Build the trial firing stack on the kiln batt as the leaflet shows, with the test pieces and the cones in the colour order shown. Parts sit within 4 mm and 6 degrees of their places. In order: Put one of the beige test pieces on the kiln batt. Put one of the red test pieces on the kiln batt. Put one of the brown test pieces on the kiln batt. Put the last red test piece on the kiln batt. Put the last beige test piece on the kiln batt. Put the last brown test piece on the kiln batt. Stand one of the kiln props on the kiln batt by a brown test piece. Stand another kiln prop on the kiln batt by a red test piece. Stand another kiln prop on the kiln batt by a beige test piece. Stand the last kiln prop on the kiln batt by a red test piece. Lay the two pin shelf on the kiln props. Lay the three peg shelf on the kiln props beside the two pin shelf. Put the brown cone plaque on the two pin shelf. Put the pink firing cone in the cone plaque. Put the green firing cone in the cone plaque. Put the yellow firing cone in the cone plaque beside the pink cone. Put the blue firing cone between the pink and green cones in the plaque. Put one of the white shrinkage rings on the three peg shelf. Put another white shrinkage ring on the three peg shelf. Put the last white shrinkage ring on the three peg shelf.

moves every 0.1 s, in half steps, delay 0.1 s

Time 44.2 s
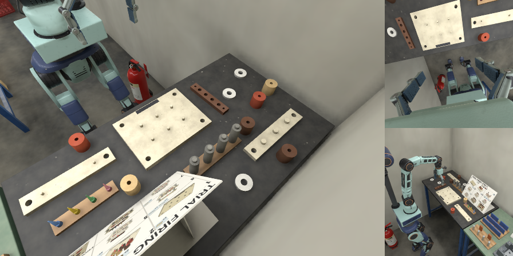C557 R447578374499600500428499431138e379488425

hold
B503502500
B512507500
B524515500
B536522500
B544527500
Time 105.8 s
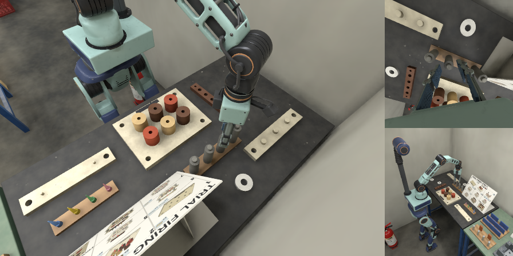C557 R528629326500600500480500402048e463517368

R500528502
R500514500
hold
hold
R500498500500502500460
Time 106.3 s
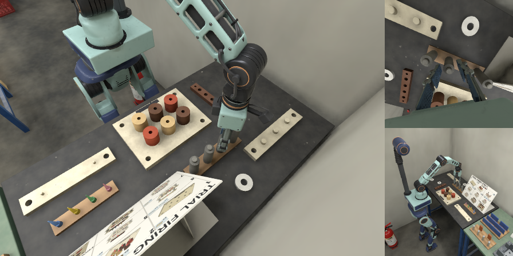C557 R528634326501600500480500402048e464520367

R500500500500502502460
R500500500500500500460
R500502500500500500464
R500500500500500500500
hold
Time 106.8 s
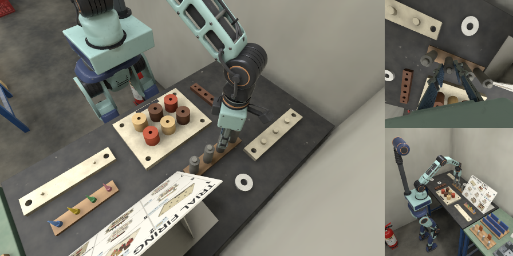C557 R528634326500600500479500402029e464520367

hold
hold
R500482500
R497464506
R487452529
R473454555
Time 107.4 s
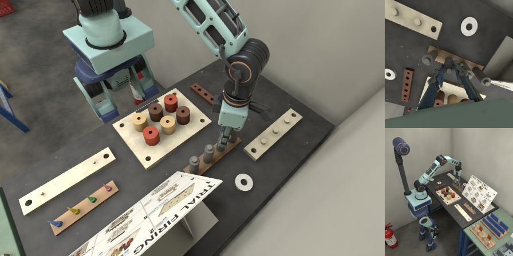C557 R528630326500600500479500402028e463518368

R463468576
R458486586
R458500586
R460506582
R471512561
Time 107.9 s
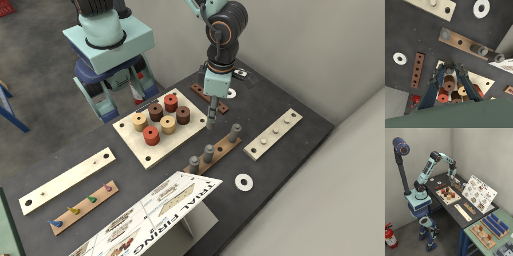C557 R518624346501600499479499402028e455504381

R481514538
R492510517
hold
hold
hold
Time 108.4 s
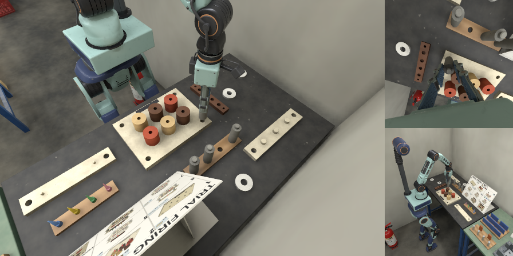C557 R513627355500600500479500402028e453501385

R500502498
R500504496
R500508496
R498510498
R498510500
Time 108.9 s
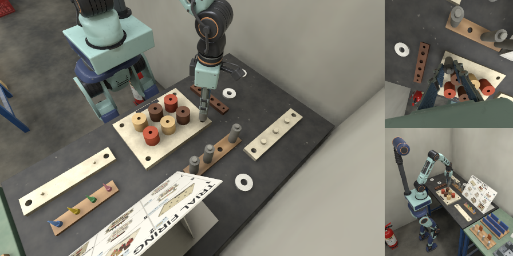C557 R513628355500600500479500402028e454501385

R500510500
R500510500
R500510500
R500508500
R500508500
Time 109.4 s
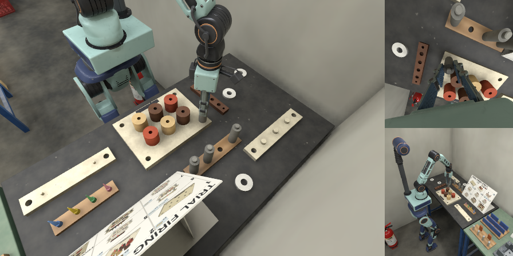C557 R513631355500600500479500402028e455502383

R500506500
R500504500
hold
hold
R500500500
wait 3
R500500500500500500514
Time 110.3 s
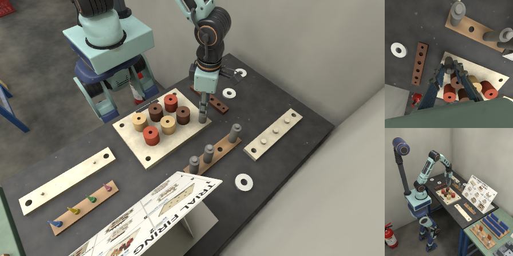C557 R513632355500600500479500402028e455503383

R500500500500500500512
hold
hold
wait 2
R500480500
R500456500
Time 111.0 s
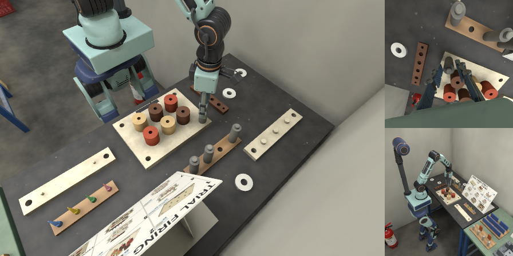C557 R513632355500600500479500402041e455503383

R501426494500504500500
R502412486500510500500
R502424464500522500500
R505450444502532500507
R507482426502536500500
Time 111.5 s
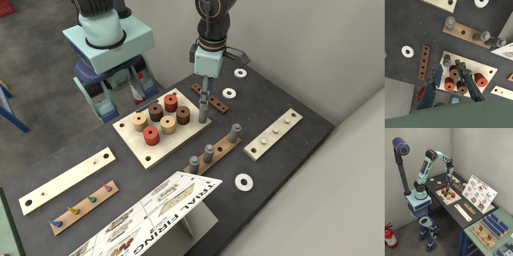C557 R513614351500600499471499404041e449498389

R505500420500538500500
R506512418500538500500
R506520418500538500500
R505526420500536500500
R505526424498534500500
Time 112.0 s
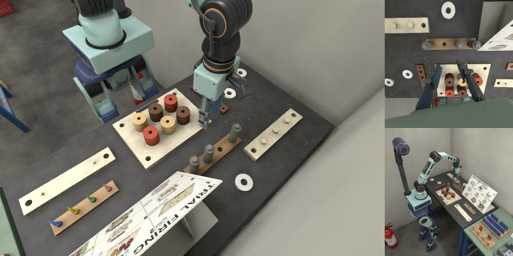C557 R515614330500600501440501420048e454505379

R505526440498524500500
R503526458498514500500
R500516480
hold
R500500500
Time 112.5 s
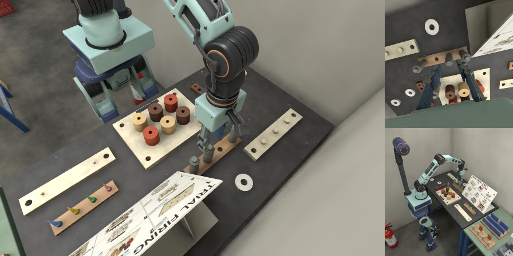C557 R516620316500600501425500433048e459513371

hold
R502502500
R500512500
R500526500
R500540500
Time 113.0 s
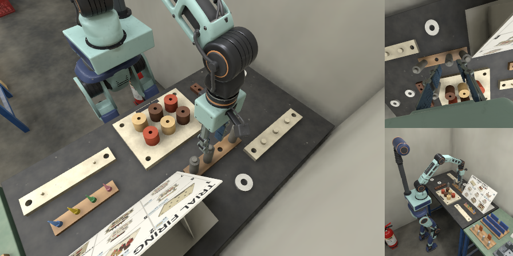C557 R516621316500600500426500433048e459513371

R500546500
R500542500
R500536500
R500526500
R500518500
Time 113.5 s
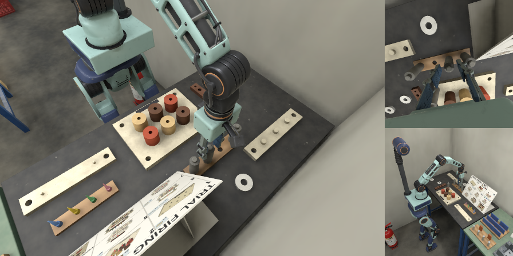C557 R516632316500600500426500433048e462517368

hold
hold
R500500500500500500460
R500500500500500500460
R500502500500500500460
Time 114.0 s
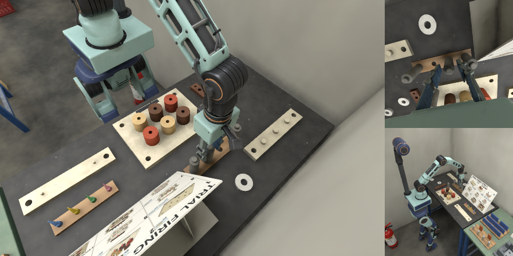C557 R516634316500600500426500433046e462518367

R500500500500500500463
hold
hold
hold
hold
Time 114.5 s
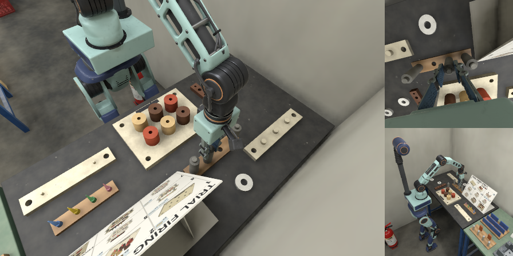C557 R516634316500600500426500433029e462518367

R500482500
R500458500
R500428500
R494408501
R480402500
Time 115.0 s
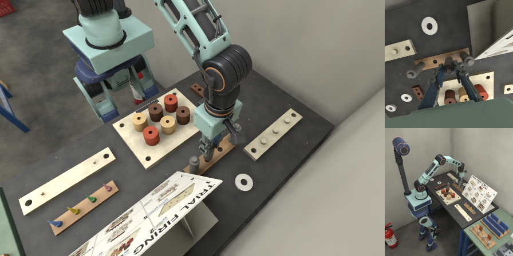C557 R516626316500600500426500433029e460515369

R460408499
R432442500500502500500
R409476499
R400512498
R402532498502502502500
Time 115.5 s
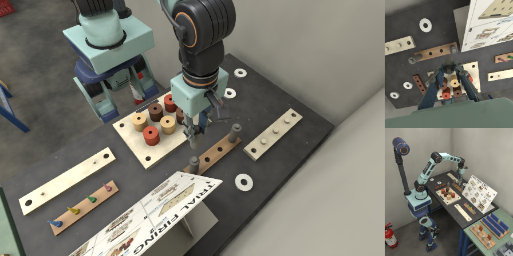C557 R502608316501600499425500434029e449504377

R405544501
R405550501
R407552499
R416552498500502500500
R437544501
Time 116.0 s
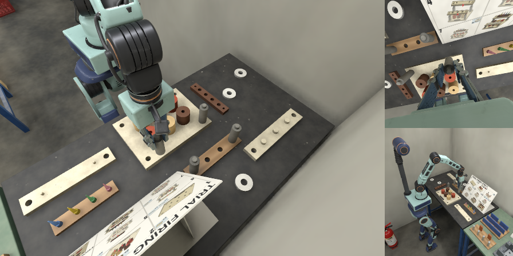C557 R477620316500600500425500434029e440500378

R460532501
R482516500
hold
R500500500
hold
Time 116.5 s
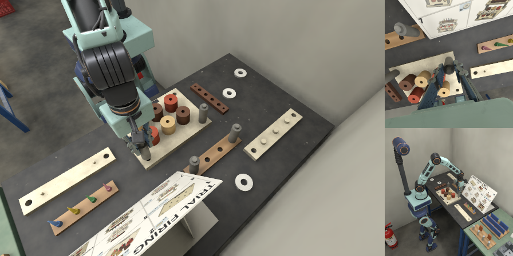C557 R467627316500600500424500435029e437501376

hold
R502502500
R504506502
R504510502
R500510500
R500510500
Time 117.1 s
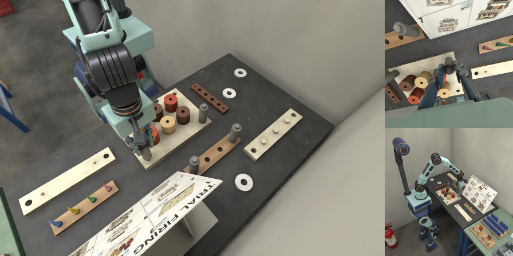C557 R468628316500600500424500435029e438502375

R500510500
R500510500
R500510500
R500510500
R500508500
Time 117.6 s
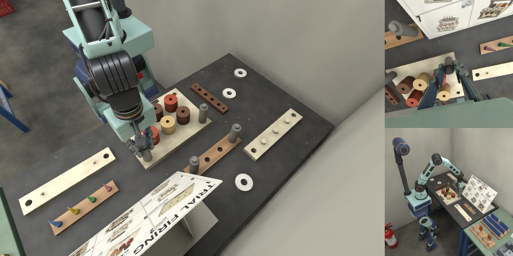C557 R468631316500600500424500435029e438503374

R500504500
R500502500
hold
hold
R500500500
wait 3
R500500500500500500514
R500500500500500500512
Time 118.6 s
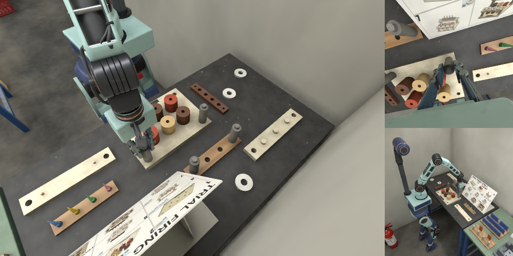C557 R468632316500600500424500435029e439503373

hold
hold
hold
hold
R500480500
R502456500
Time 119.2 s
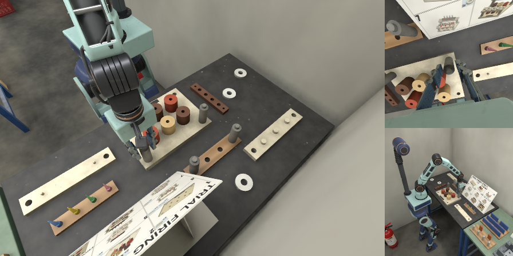C557 R468632316500600500424500435041e438503373

R506428499500502500500
R515412496500504500500
R546424489500508500500
R579452481502514500507
R600486474502518500500
